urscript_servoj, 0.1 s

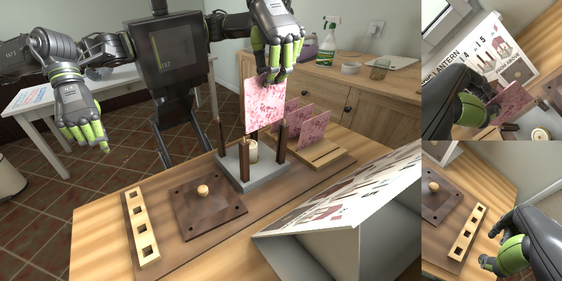R joints 113 77 -101 122 74 -71 48, 452 -319 1027, 0 0 -100, 100 -1 0, 17, tips 15 24 125, 15 69 125, 6 43 74, -10 40 66, -22 39 60. L joints 93 10 -59 70 56 -95 44, 602 20 1122, -5 -3 -100, -99 12 4, 0, tips 16 -41 123, 21 -55 123, 3 -53 121, -10 -40 66, -21 -39 59. Torso joints 391. Base. Camera 911 -247 1277, -75 31 -59, 46 88 -12
servoj([1.9776, 1.3395, -1.7580, 2.1219, 1.2888, -1.2446, 0.8410]) # right
rq_move(210) # right
set_thumb([0.015, 0.024, 0.125]) # right
set_index([0.015, 0.069, 0.125]) # right
set_middle([0.006, 0.043, 0.074]) # right
set_ring([-0.010, 0.040, 0.066]) # right
set_little([-0.022, 0.039, 0.060]) # right
servoj([1.6222, 0.1816, -1.0270, 1.2149, 0.9797, -1.6580, 0.7598]) # left
rq_move(255) # left
set_thumb([0.016, -0.041, 0.123]) # left
set_index([0.021, -0.055, 0.123]) # left
set_middle([0.003, -0.053, 0.121]) # left
set_ring([-0.010, -0.040, 0.066]) # left
set_little([-0.021, -0.039, 0.059]) # left
set_torso([0.391])
set_base([0.000, 0.000, 0.0000])

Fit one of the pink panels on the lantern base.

servoj([1.9774, 1.3405, -1.7579, 2.1220, 1.2891, -1.2442, 0.8398]) # right
set_thumb([0.015, 0.025, 0.125]) # right
set_middle([0.006, 0.043, 0.073]) # right
set_little([-0.021, 0.039, 0.060]) # right
servoj([1.6104, 0.1901, -1.0137, 1.2123, 1.0015, -1.6442, 0.7244]) # left
set_thumb([0.017, -0.052, 0.119]) # left
set_index([0.021, -0.050, 0.121]) # left
set_middle([0.004, -0.050, 0.120]) # left
set_base([0.000, 0.000, 0.0002])
